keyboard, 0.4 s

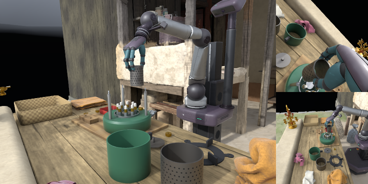R -8 49 820, 0 100 0, -66 0 -75, 50, tips 15 14 124, 24 78 125, 6 79 125, -10 42 56, -22 42 51. Base. Camera 347, -1 19 98, 100 4 0

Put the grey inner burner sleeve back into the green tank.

> a39 f60 w35 e4 x15
